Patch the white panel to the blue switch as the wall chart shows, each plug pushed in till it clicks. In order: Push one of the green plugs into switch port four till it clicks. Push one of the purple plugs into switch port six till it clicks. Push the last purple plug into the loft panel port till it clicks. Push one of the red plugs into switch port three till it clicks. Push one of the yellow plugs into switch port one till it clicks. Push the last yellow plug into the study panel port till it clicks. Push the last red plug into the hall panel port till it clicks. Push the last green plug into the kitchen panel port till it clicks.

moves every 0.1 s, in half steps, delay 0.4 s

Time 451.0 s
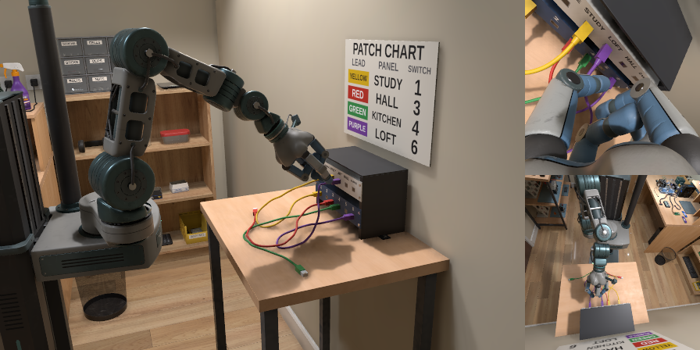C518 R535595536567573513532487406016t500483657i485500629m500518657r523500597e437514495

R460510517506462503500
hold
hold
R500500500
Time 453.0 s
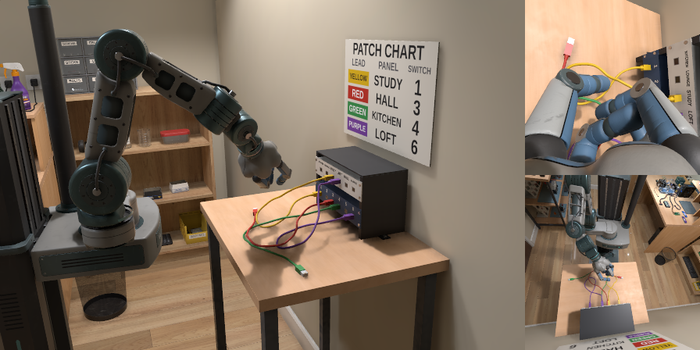C518 R503603549525571566595497468016t500482657i485500629m500518657r523500597e435515486

R493544507
R497524503500500500500
R500508500
hold
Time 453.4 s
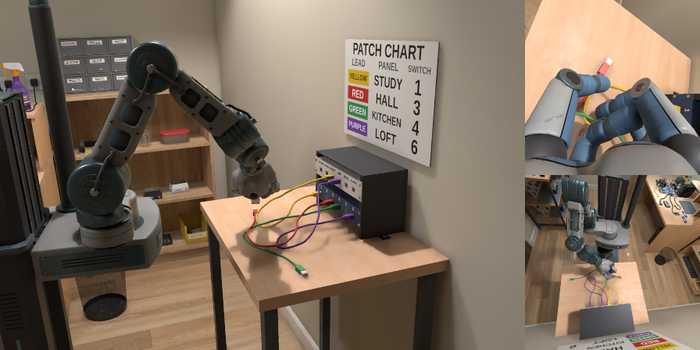C518 R492617555499570572600500501016t500482657i485500629m500518657r523500597e451523488

hold
R499512516500500497500
R497524533501500496500
R496530543501500496500
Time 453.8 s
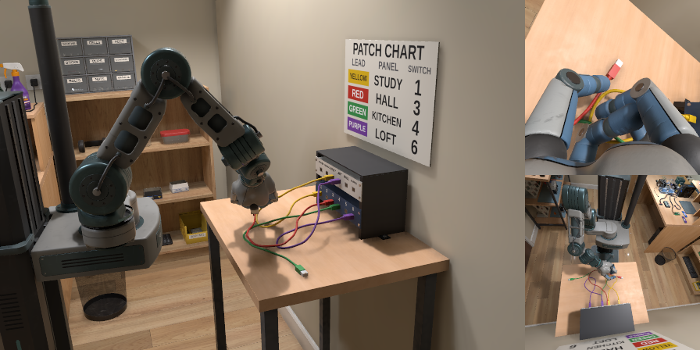C518 R491621556499570572600500502016t500482657i485500629m500518657r523500597e453524489

R497530541500502494500
R497528527
R498522514500500497500
R499512504
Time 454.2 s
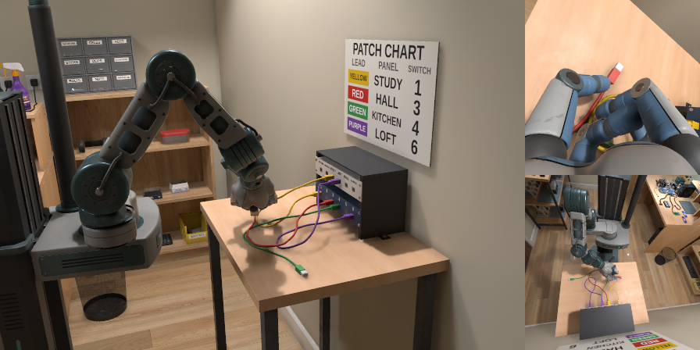C518 R491625561500569572600498502016t500482657i485500629m500518657r523500597e456526492

hold
R500500500
hold
hold
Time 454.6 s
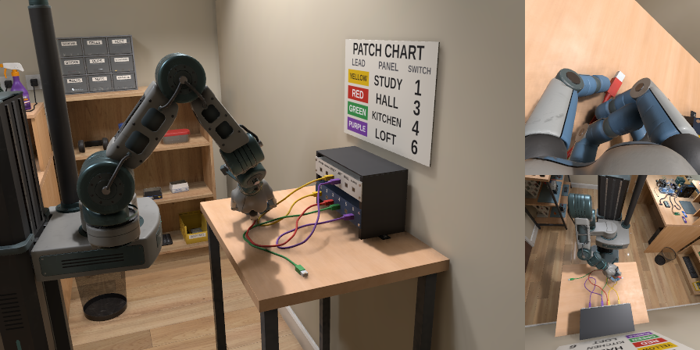C518 R491630565502570572600496501016t500482657i485500629m500518657r523500597e458527495

hold
R501500501
R502502504
hold
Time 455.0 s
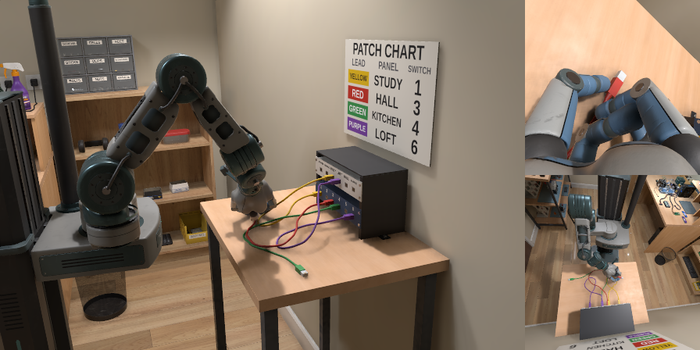C518 R491630565502570572600496501016t500482657i485500629m500518657r523500597e459528496

hold
Rt500499501
hold
Rt500498502
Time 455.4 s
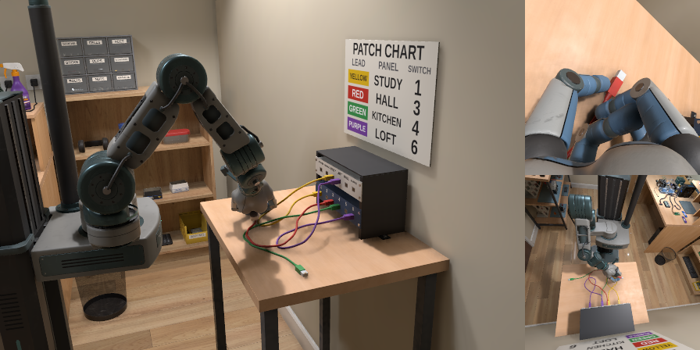C518 R491630566502570572600496501016t500483657i485500629m500518657r523500597e459528496

Rt500507501m500494500
Rt500510501
Rt500510501
Rt500513497m500494499
Rt500512494m500489497
Rt500505495m500488496
Rt500493499m500485494
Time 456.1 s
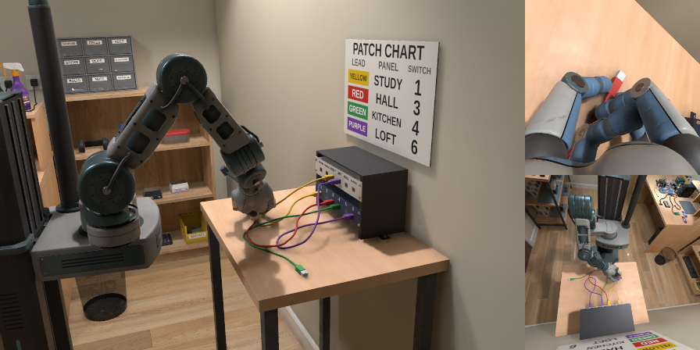C518 R491629566502569572600496501010t500487659i485500629m500515658r523500597e459528496

Rt500490499
Rt500490499
Rt500497497m500490495
Rt500506496m500492496
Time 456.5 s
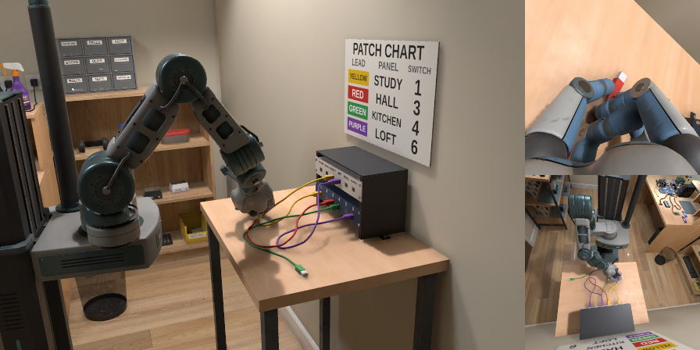C518 R491629566502569572600496501008t500490660i485500629m500517660r523500597e459528496

R500502500t500515495m500493496
Rt500516497
Rt500513497m500491495
R503496500m500488494
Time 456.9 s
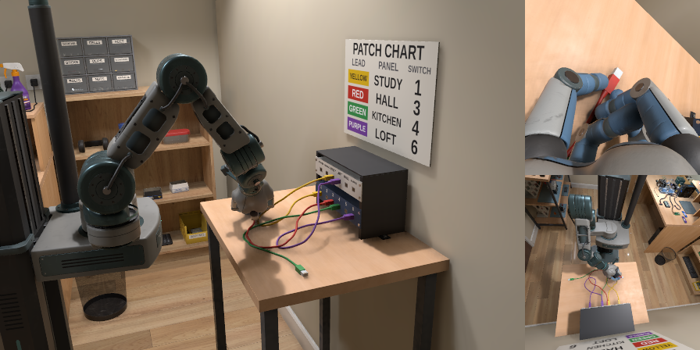C518 R491630566502569572600496501010t500479658i485500629m500508657r523500597e459528496

R503490500500502500500m500486493
R500480500500508500500t500509496
R497472500500514500500m500485492
R497470500500516500500
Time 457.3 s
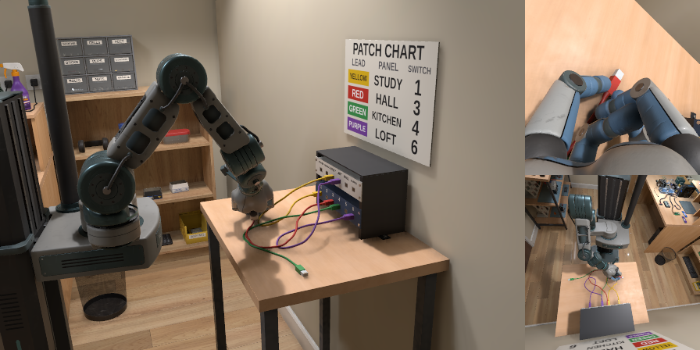C518 R491630566502569572600496502008t500484659i485500629m500511658r523500597e459528496

R497474500500516500500
R499484501
R500492500
hold
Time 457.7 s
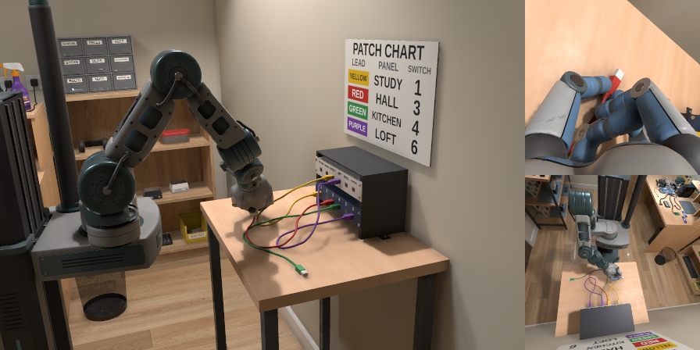C518 R491626566506570572600496496007t500485658i485500629m500511659r523500597e455525495

R500500500
hold
R506492497503504500500
R512476490508510497500
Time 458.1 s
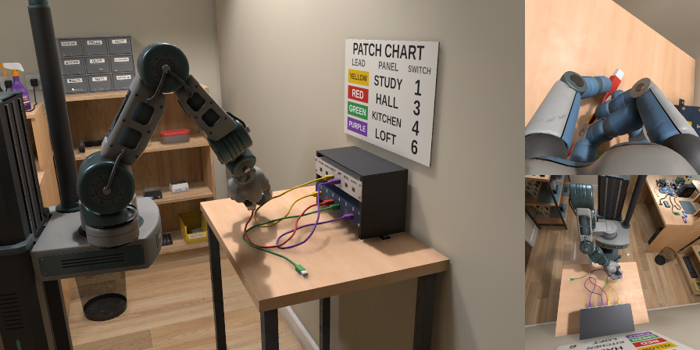C518 R491622566511570571599496489007t500485658i485500629m500511659r523500597e450522495

R519462482513516495500
R523454478514518494500e467494471
R528454476514520494500
R530452474515522492500
R530456474515524492500
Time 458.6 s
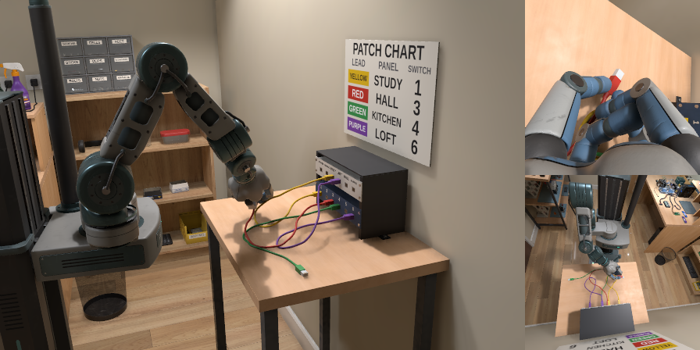C518 R492620565514568572599495486007t500485658i485500629m500511659r523500597e449521493

R534458472514526491500
R534462472511528491500
R536466471510532493500
R536474471508534491500
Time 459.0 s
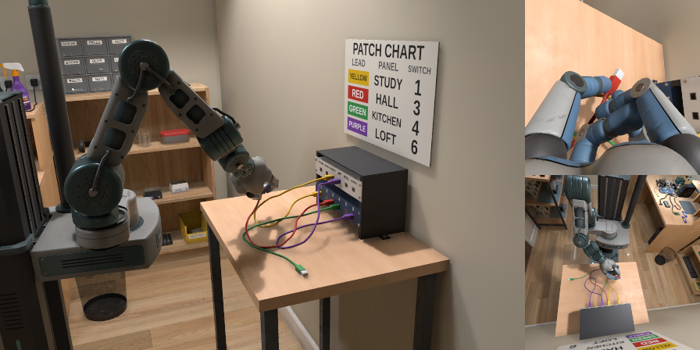C518 R498610560527559576595493471007t500485658i485500629m500511659r523500597e442519488

R537478472505534491500
R537482472504534493500
R537484472501534493500
R539488470498534496500
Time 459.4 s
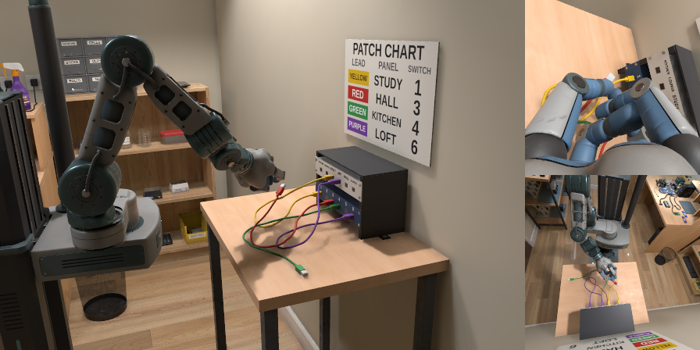C518 R506602554546551573587491452000t500489657i485500629m500504655r523500597e435517486

R540490472496536499500
R543490472494536500500
R543490472492536503500
R544494470490536507500
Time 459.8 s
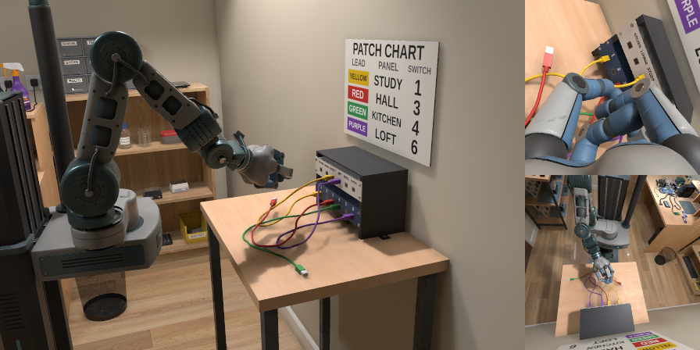C518 R515597546567545559570488430000t500489657i485500629m500504655r523500597e429515487

R543496472490538510500
R543500475489536512500
R542502479488530516500
R538508489489524520500
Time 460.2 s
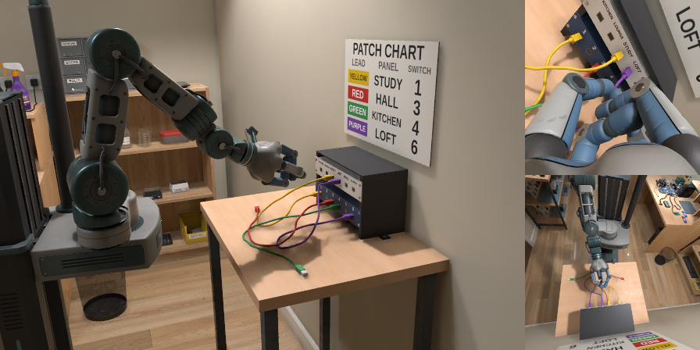C518 R523596540578547542553486417000t500489657i485500629m500504655r523500597e427514489

R532512498491516522500
R527514503492510520500
R524512506492506520500
R521512506494504519500
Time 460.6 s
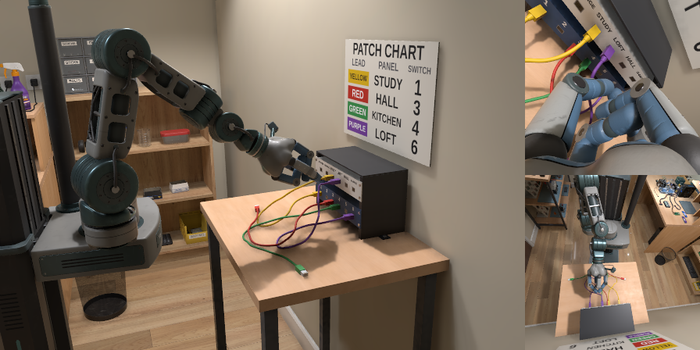C518 R532595534580556519534483407000t500489657i485500629m500504655r523500597e431514493

R520512508494504519500
R516510507496502513500e525512515
Re510510507
hold
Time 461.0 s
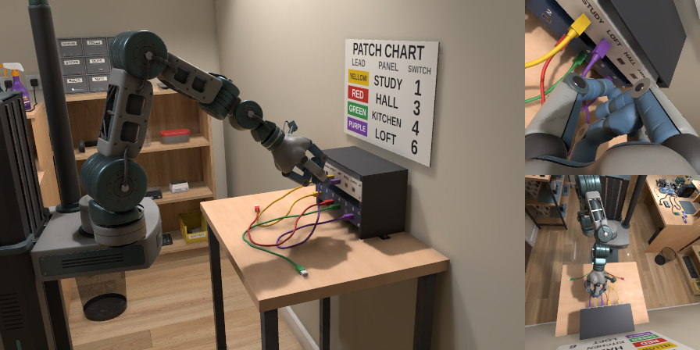C518 R538599534571570508528483406000t500489657i485500629m500504655r523500597e440516499

R499498501500500500500
hold
R500500500
Rt500490501m500507501
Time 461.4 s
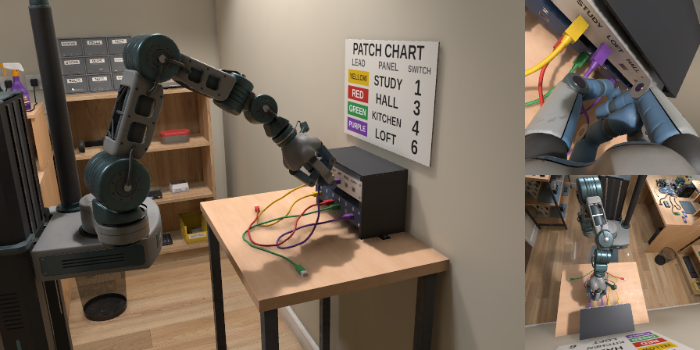C518 R541601535565575505528483406000t500489657i485500629m500504655r523500597e443517500

Rt500486501
Rt500488501m500507501
Rm500507500
Rm500507500
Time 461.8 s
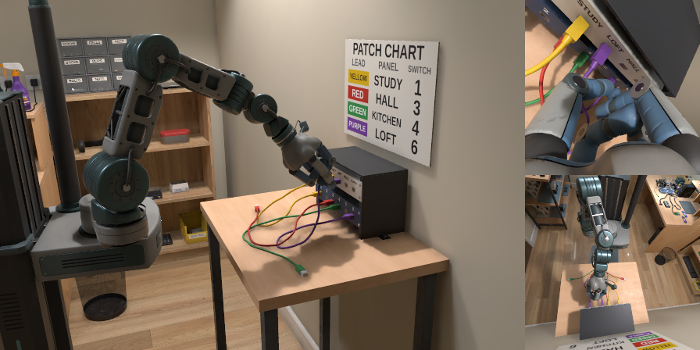C518 R541600535565575505528483406000t500489657i485500629m500504655r523500597e443517501

Rm500508501
Rm500510502
hold
hold
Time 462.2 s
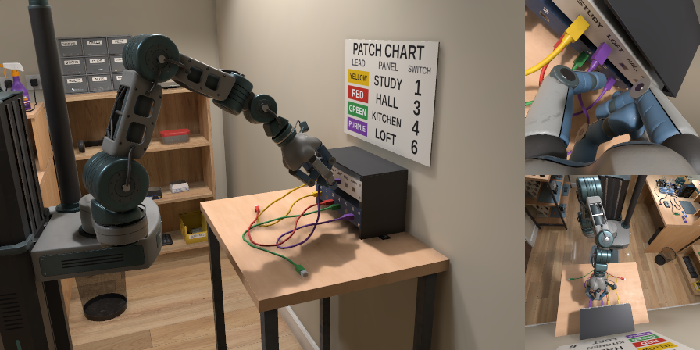C518 R541600535565575505528483406018t500476658i485500629m500513656r523500597e443517500

hold
R487482496m500501500
R472466495500496503500
R451462503500480506500
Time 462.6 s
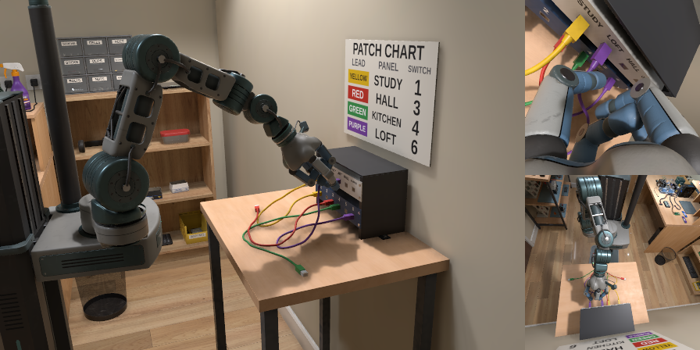C518 R541600535565575505528483406028t500476658i485500629m500522658r523500597e443517500

R437472518502462510500
R433486528502450513500
R435496535500444514500
R436508539502440513500
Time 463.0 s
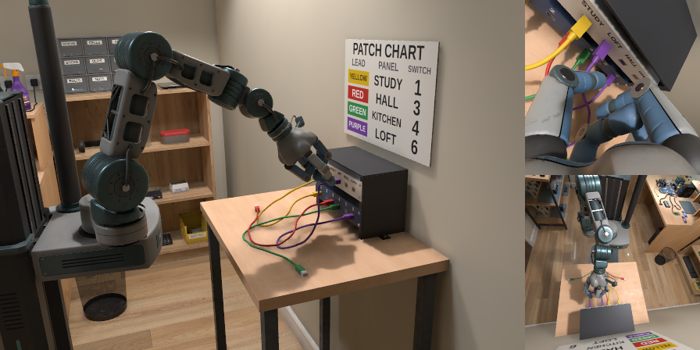C518 R536596535564576507531483406029t500476658i485500629m500524658r523500597e440516498

R435516540503438511500
R435524538507436507500
R436532536511438505500
R439540536517440502500
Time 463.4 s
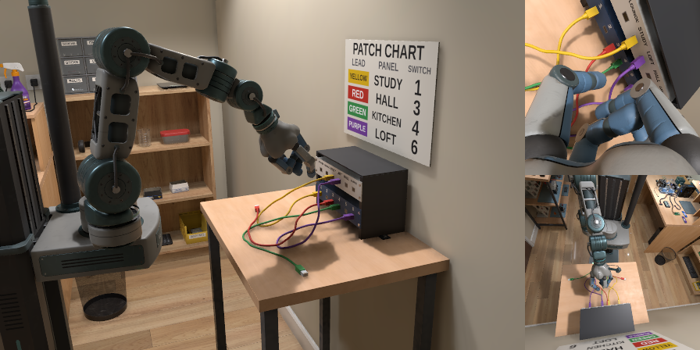C518 R523594542552581529563487423029t500476658i485500629m500524658r523500597e431514491

R442546536520440502500
R445550536524442503500
R447554536526446505500e581542502
R457562531520456505500
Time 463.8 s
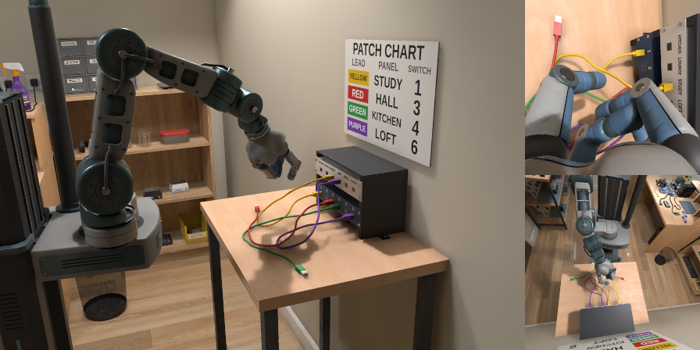C518 R507600551528579554592494461029t500476658i485500629m500524658r523500597e433515488

R465568525514468505500
R482562516509482503500
R495548509
R497526503
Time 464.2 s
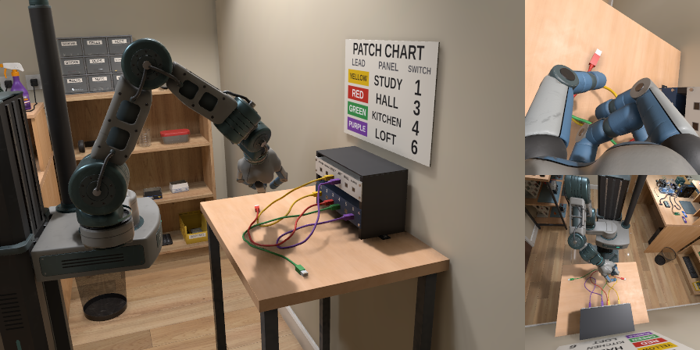C518 R497609558505571570600499494029t500476658i485500629m500524658r523500597e444519489

hold
R500502500
hold
hold
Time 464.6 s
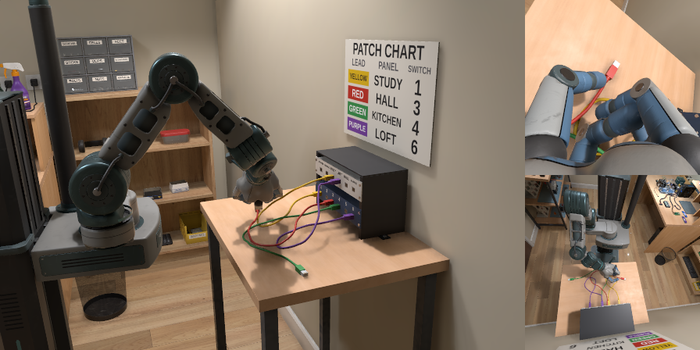C518 R493620562496567574600500505029t500476658i485500629m500524658r523500597e456527491

R498510517496500499500
R495520534491498497500
R496528545489498498500
R496530543489500498500
R497528530
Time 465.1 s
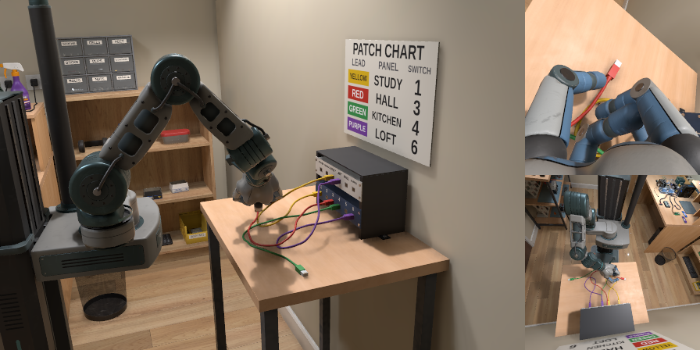C518 R493621562496567574600500505029t500476658i485500629m500524658r523500597e457527491

R498524514
R499514504
hold
hold
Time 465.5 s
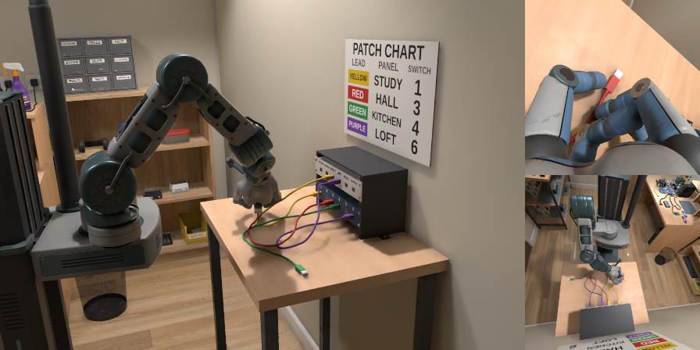C518 R492627570497573569600499506029t500476658i485500629m500524658r523500597e459528498

hold
Rt500505501m500496500
hold
Rt500505501
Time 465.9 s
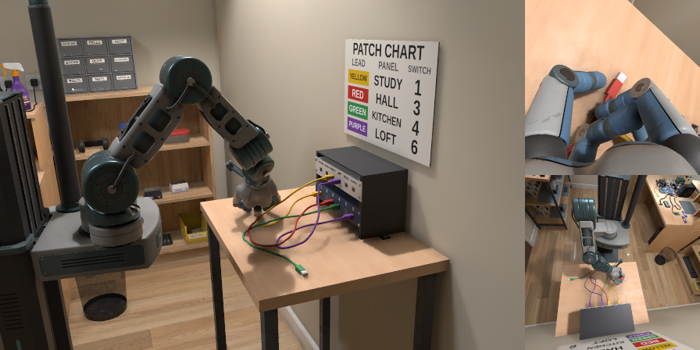C518 R492630572497573569600499506029t500476658i485500629m500524658r523500597e460529500

Rt500505501m500496501
Rt500505501m500496501
Rt500505500m500496500
Rt500507499m500496500
Rt500510497m500495500
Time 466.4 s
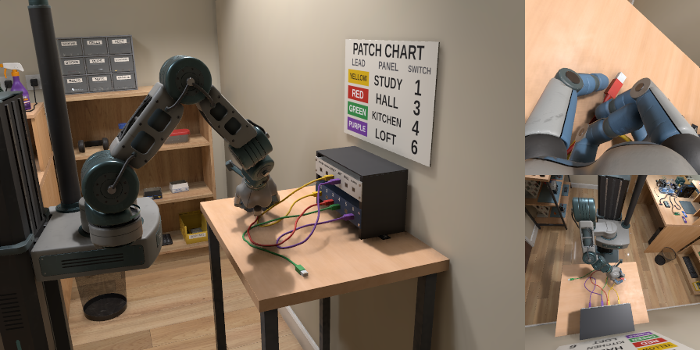C518 R492630571497573569600499506021t500480659i485500629m500521658r523500597e460529500

Rt500511495
Rt500508495m500494498
Rt500503497m500492496
Rt500499498m500491496
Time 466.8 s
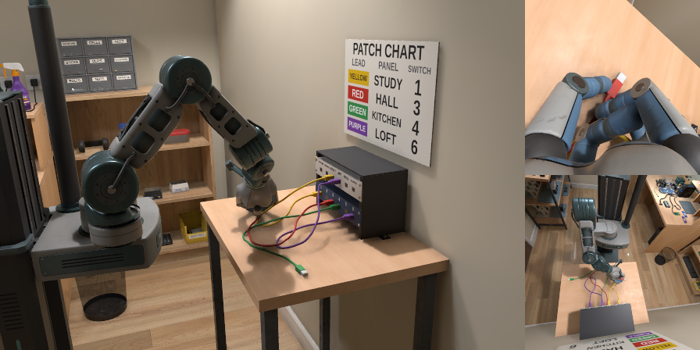C518 R492629571497573569600499506012t500486659i485500629m500517659r523500597e460529500

Rt500497499
Rt500495500m500504500
Rt500495499m500504500
Rt500495499
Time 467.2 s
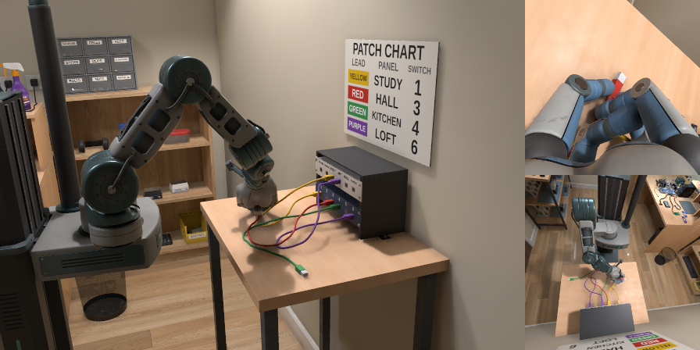C518 R492629571497573569600499506009t500490658i485500629m500517660r523500597e460529500

Rt500496500m500504500
Rt500498501
Rt500500501m500504500
Rm500499499
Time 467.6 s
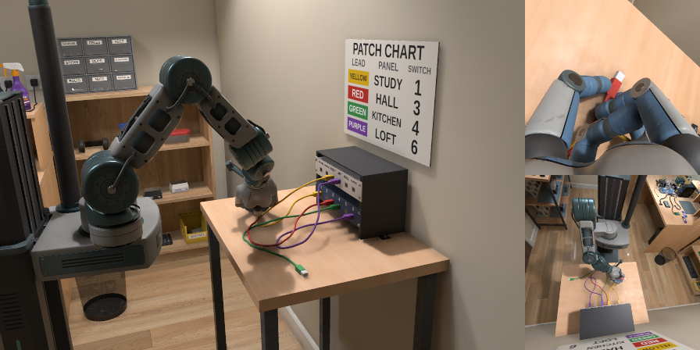C518 R492630571497573569600499506014t500483657i485500629m500517659r523500597e460529500

Rt500501500
Rt500501500m500497499
Rt500501500
Rt500501500
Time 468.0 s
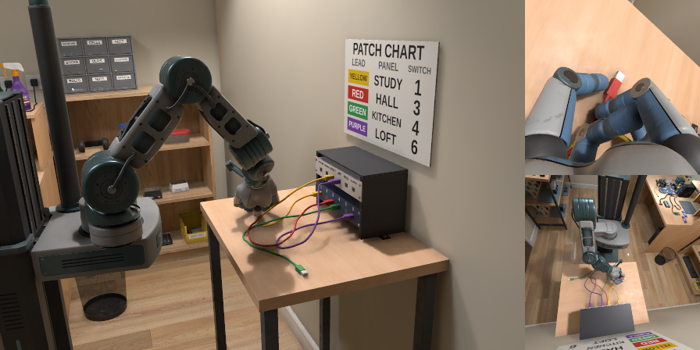C518 R492630571497573569600499506022t500480658i485500629m500521659r523500597e460529500

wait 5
Rt500503500m500495500
hold
Rt500502500
hold
Rm500498499
Rm500497499
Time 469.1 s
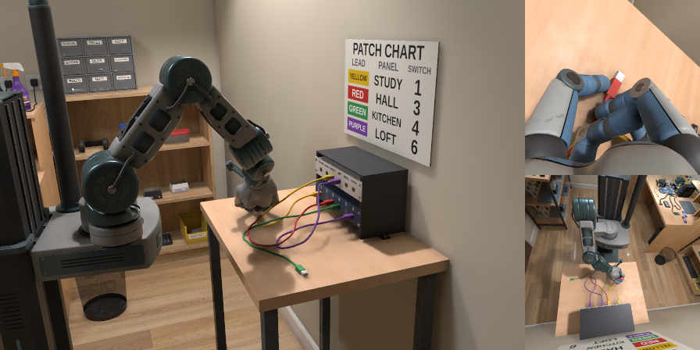C518 R492630571497573569600499506014t500483658i485500629m500516658r523500597e460529500

Rt500501499m500497498
Rm500496498
hold
Rt500502499
hold
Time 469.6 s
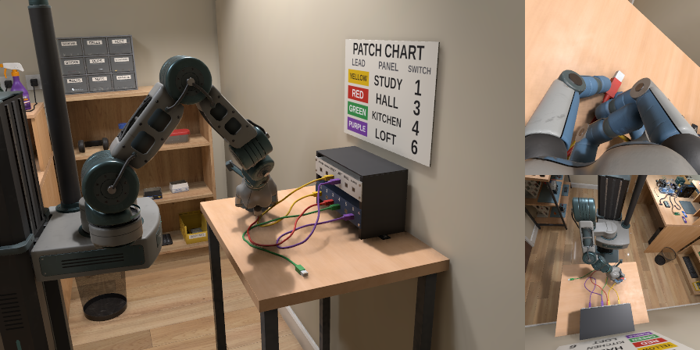C518 R492630571497573569600499506011t500484658i485500629m500514658r523500597e460529500

Rt500503499m500498499
hold
R500492500500504500500
R500476500500510500500
R499464501500516500500
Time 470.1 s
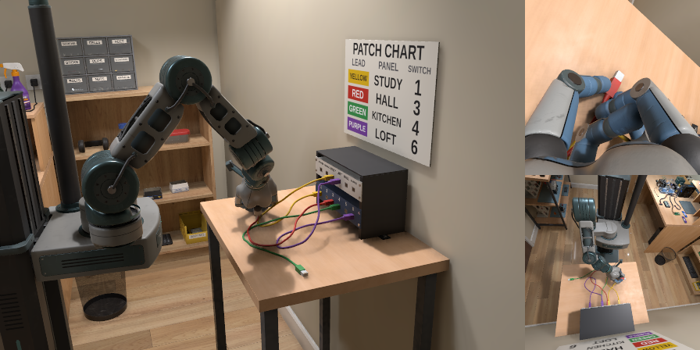C518 R492630571497573569600499506010t500484657i485500629m500513657r523500597e460529500

R497464500500516500500
R499474499499512501500
hold
R501496501500502500500
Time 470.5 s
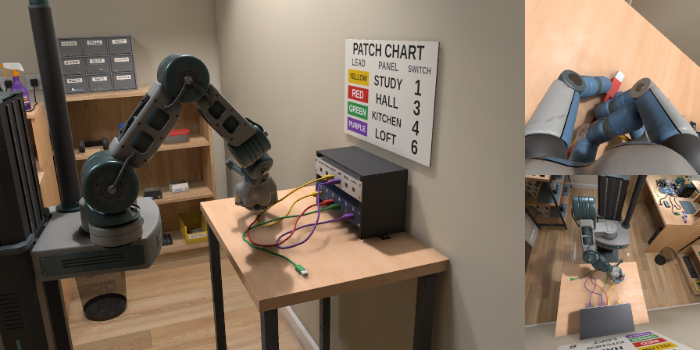C518 R492626571500573569600499501010t500485657i485500629m500514657r523500597e456526499

hold
hold
R508484491504506498500
R518468481510514498500
